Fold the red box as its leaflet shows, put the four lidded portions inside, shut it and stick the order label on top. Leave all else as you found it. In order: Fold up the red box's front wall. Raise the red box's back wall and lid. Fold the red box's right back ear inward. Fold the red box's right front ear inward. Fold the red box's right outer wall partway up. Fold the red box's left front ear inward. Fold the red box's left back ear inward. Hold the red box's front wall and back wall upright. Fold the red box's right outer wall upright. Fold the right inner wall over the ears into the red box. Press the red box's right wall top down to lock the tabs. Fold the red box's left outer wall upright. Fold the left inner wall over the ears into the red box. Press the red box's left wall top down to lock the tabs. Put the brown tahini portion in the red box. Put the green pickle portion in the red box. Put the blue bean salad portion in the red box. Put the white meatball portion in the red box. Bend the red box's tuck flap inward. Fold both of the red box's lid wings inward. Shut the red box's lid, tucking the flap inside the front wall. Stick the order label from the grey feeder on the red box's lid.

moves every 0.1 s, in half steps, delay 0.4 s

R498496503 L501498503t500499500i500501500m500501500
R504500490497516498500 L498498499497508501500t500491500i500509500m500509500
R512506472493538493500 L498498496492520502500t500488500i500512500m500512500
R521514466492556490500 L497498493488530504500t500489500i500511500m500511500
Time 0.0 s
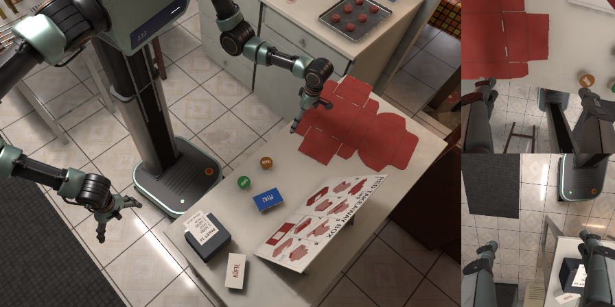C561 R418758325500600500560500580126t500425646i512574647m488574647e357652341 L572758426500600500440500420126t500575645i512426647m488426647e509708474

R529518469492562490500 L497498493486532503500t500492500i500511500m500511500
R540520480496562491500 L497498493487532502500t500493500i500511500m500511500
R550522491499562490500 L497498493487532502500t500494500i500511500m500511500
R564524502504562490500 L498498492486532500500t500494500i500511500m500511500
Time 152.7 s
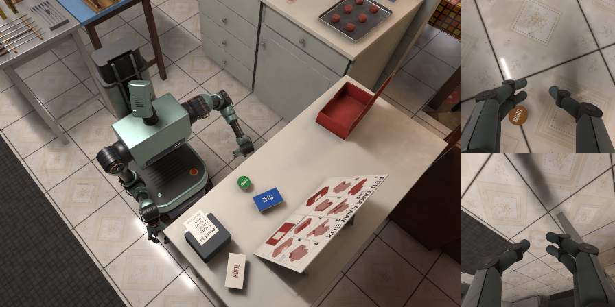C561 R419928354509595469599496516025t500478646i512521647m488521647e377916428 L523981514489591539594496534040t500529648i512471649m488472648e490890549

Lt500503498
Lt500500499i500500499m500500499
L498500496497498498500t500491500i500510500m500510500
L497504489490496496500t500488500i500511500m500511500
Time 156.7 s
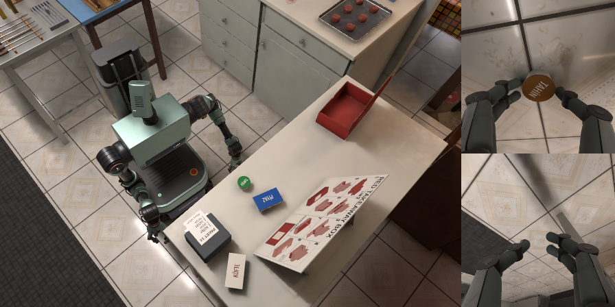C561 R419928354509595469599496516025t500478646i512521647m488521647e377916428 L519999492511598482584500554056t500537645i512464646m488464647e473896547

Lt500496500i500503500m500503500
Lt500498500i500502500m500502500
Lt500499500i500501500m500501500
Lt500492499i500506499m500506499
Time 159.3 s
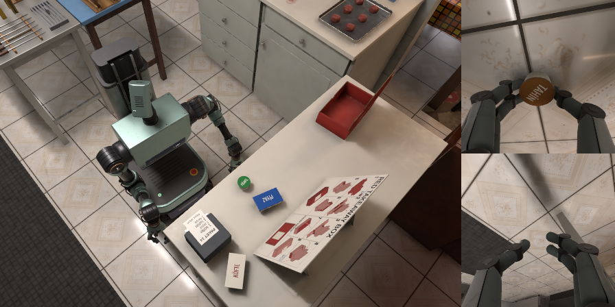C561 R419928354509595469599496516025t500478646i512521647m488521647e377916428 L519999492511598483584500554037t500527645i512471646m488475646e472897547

Li500498500m500494500
Lt500503500m500495500
hold
hold
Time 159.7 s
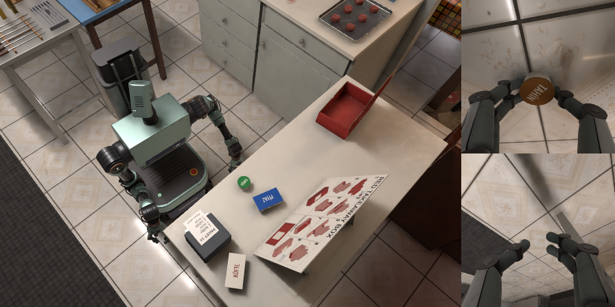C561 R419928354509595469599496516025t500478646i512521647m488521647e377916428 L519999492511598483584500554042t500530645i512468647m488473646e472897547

Lt500501500
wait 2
L496496502
L494494506
L494494506
L495496504
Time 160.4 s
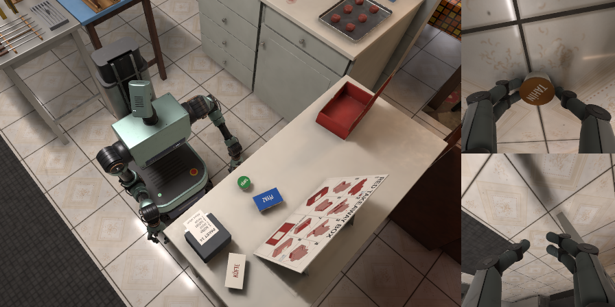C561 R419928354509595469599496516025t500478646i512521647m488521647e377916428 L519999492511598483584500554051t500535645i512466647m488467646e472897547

hold
hold
Lt500496500i500504500m500504500
Lt500495500i500505500
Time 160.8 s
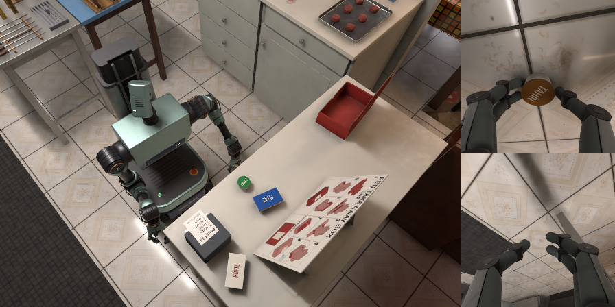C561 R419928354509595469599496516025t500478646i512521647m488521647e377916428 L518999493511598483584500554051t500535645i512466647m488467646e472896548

Li500505500m500504500
Lt500496500i500505500m500504500
Lt500496500i500505500m500504500
Lt500497500i500502500m500501500
Lt500492498i500506498m500505499
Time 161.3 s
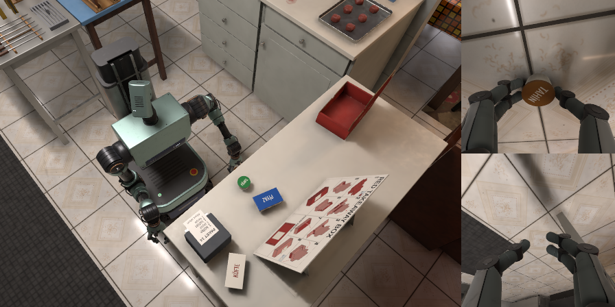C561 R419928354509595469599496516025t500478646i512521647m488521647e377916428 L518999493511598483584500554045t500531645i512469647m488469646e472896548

Lt500487496i500510497m500509498
Lt500487496m500510498
Lt500486496i500512497m500511497
Lm500511498
hold
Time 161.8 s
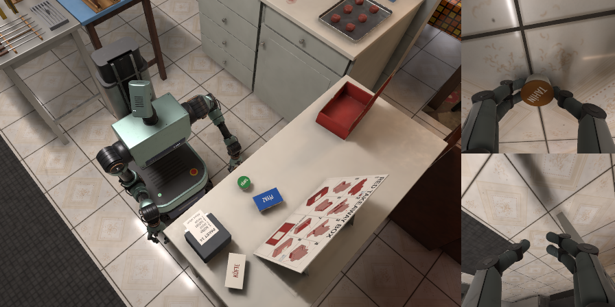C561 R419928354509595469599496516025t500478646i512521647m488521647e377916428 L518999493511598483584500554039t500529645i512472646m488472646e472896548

hold
hold
hold
hold
L500490500
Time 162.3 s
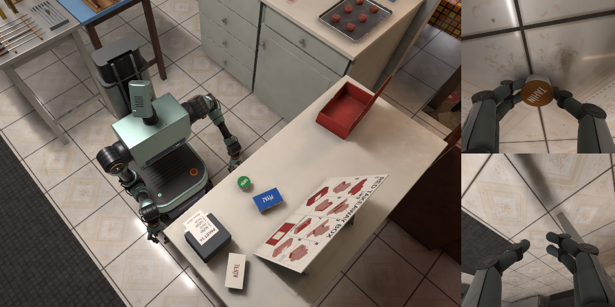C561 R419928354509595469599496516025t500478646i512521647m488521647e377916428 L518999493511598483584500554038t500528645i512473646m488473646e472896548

L500482500
L500478500
L500478500
L500478500
L500480500
L500480500
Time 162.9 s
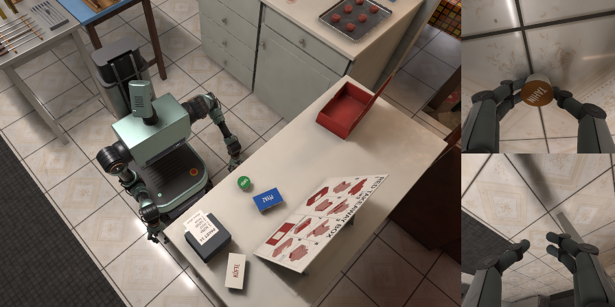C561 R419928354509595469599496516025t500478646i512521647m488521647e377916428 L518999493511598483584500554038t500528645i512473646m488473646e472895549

L500480500
hold
hold
L500498500
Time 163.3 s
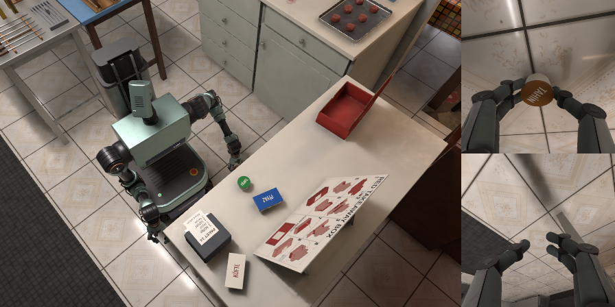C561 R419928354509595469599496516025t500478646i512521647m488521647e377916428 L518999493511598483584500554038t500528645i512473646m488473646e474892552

hold
L500492500
L505468496
L509440489
L511426486
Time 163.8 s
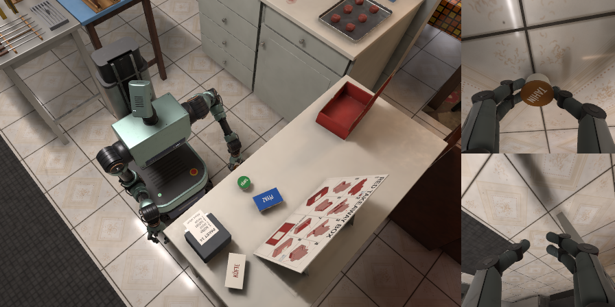C561 R419928354509595469599496516025t500478646i512521647m488521647e377916428 L518997493511598483584500554038t500528645i512473646m488473646e475890553

L509428482
L509430475
L509428466
L511434455
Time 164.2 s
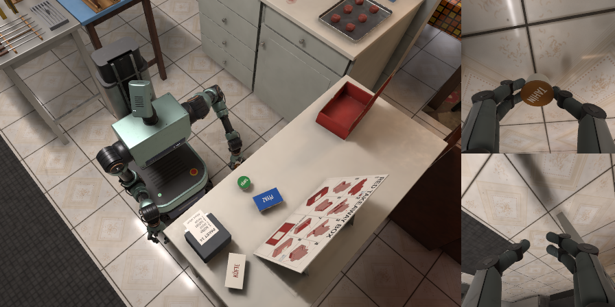C561 R419928354509595469599496516025t500478646i512521647m488521647e377916428 L519989491511598483584500554038t500528645i512473646m488473646e479886556

L511436441
L511440429
L510444426
L510450426
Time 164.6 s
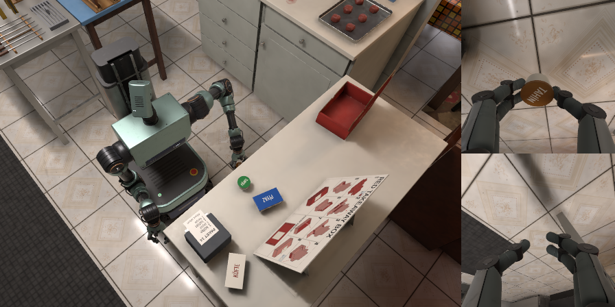C561 R419928354509595469599496516025t500478646i512521647m488521647e377916428 L521975486511598483584500554038t500528645i512473646m488473646e492875559

L509450425
L510448424
L509448425
L509448425
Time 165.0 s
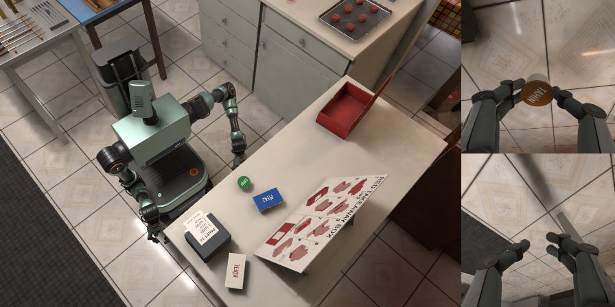C561 R419928354509595469599496516025t500478646i512521647m488521647e377916428 L524963472511598483584500554038t500528645i512473646m488473646e497878555

L509450425
L510450424
L509452428
L505468454
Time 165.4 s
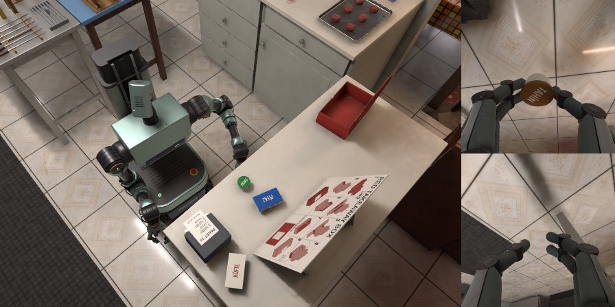C561 R419928354509595469599496516025t500478646i512521647m488521647e377916428 L526953456511598483584500554038t500528645i512473646m488473646e493894543

hold
L500496500
hold
hold
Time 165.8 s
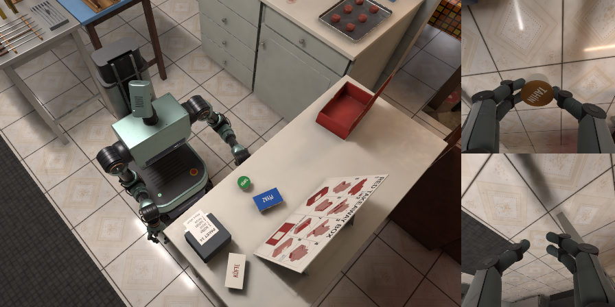C561 R419929354509595470599496516025t500478646i512521647m488521647e377916428 L528943441511598482584500554038t500528645i512473646m488473646e488908522

R500496500 L500496500
R500488500e500490500 L500488500e500490500
R500480500e500480500 L500480500e499480502
R499472502e497472501 L497472501e499472502
R499468502e497466501 L497466501e499466502
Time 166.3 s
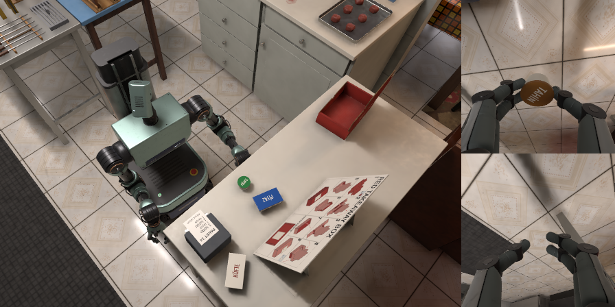C561 R419928354509595469599496516025t500478646i512521647m488521647e377916428 L528943440511598483584500554038t500528645i512473646m488473646e488909518

R500460500e500460500 L500458500e500460500
R498452499e501456498 L500452500e503456499
R500446500e505456496 L500446500e504454500
R500442500e506456494 L500442500e507452500
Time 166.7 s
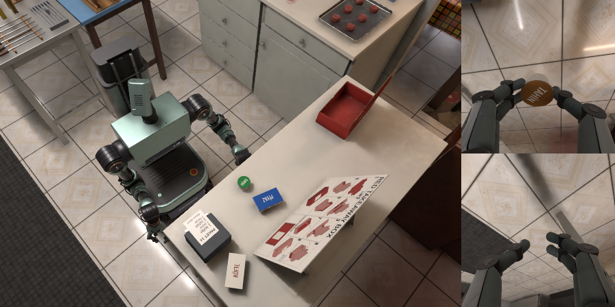C561 R419925354509595470599496516025t500478646i512521647m488521647e377913428 L528939440511598483584500554038t500528645i512473646m488473646e488906518

R499450502e502456497 L500450500e503456499
R499456502e500456500 L497456501e500456500
R499460502e499458502 L497458501t500487497i500511498m500511497e498458499
R500456500e500458500 L499454502e500456500
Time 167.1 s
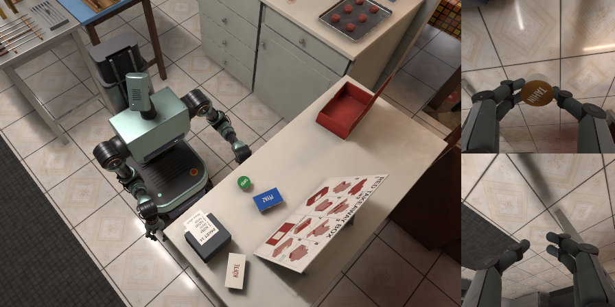C561 R419915354509595469599496516025t500478646i512521647m488521647e377904427 L528929440511598483584500554038t500528645i512473646m488473646e488897518

R498454499e501458498 L500454500e503456499
R498456499e498458499 L500456500e500458500
R500458500e500458500 L500456500e500458500
R499458502e499458502 L497456501e500458500
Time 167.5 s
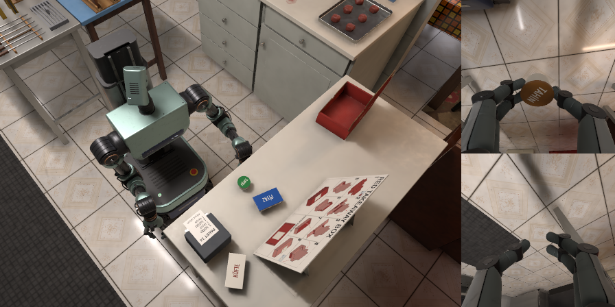C561 R419906355509595470599496516025t500478646i512521647m488521647e378895427 L528920440511598483584500554038t500528645i512473646m488473646e489888518

R499458502e500458500 L497456501e500458500
R499460502e500458500 L500458500e500460500
R500458500e500458500 L500456500e500458500
R500454500e501456498 L500454500e502456501
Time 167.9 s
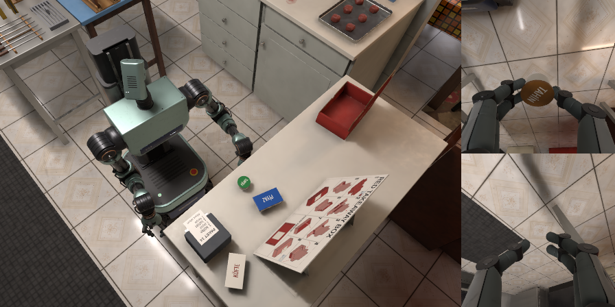C561 R419897354509595470599496516025t500478646i512521647m488521647e378886427 L528911440511598483584500554038t500528645i512473647m488473646e489879518

R498454499e501456498 L497454501e500456500
R498454499e498456499 L500454500e500456500
R499456502e500456500 L499454502e500456500
R499456502e500456500 L500456500e500456500
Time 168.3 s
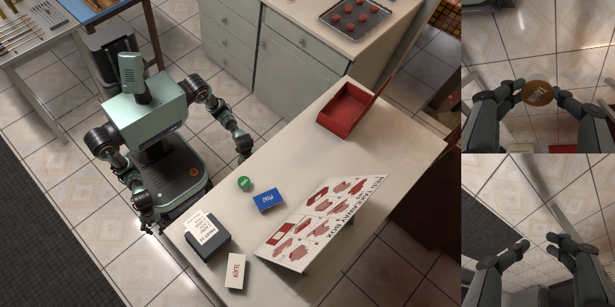C561 R419888354509595470599496516025t500478646i512521647m488521647e378877427 L528902440511598483584500554038t500528645i512473647m488473646e489870518

R499454502e501456498 L497454501e500456500
R498456499e500456500 L497456501e500456500
R500454500e500456500 L499454502e500456500
R499454502e500456500 L500454500e501456498
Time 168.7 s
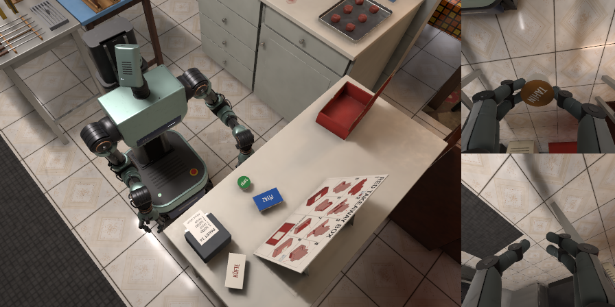C561 R419879354509595470599496516025t500478646i512521647m488521647e378868427 L528893440511598483584500554038t500528645i512473647m488473646e489861518

R499456502e499456502 L500456500e500458500
R498454499e500456500 L498452499e501456498
R498456499e500456500 L497454501e500456500
R500454500e501456498 L498452499e502456501
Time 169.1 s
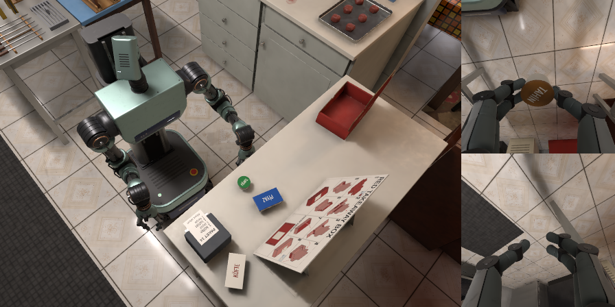C561 R419870354509595469599496516025t500478646i512521647m488521647e378859427 L528884441511598483584500554038t500528645i512473647m488473646e489852519

R499456502e500456500 L499454502e502456501
R499456502e500458500 L500456500e502456501
R497458501e497458501 L499458502e500458500
R497456501e500458500 L500456500e500458500
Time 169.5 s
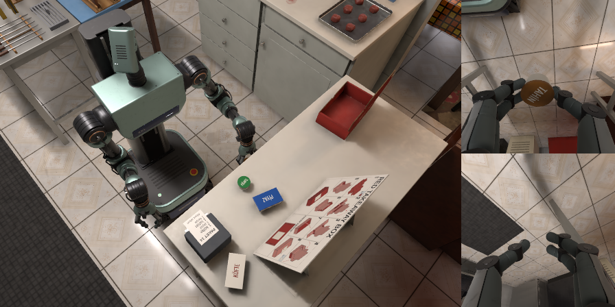C561 R419861354509595469599496516025t500478646i512521647m488521647e378850427 L528875440511598483584500554038t500528645i512473647m488473646e489843518

R499458502e500458500 L497456501e500458500
R500458500e499458502 L497458501e498458499
R500464500e496458502 L499464502e496458500
R497472501e492462505 L500472500e494464499
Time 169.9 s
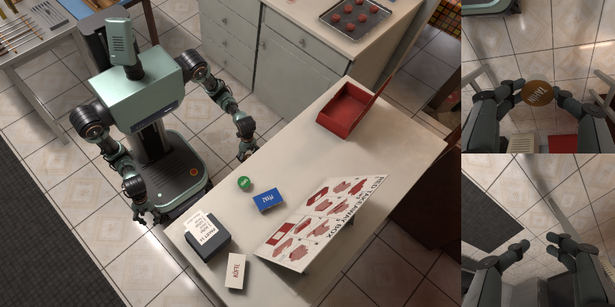C561 R419852354509595469599496516025t500478646i512521647m488521647e378841427 L528866440511598483584500554038t500528645i512473647m488473646e489834518

R497480501e495472504 L498478499e496474500
R497488501e499486502 L497486501e498486499
hold
hold
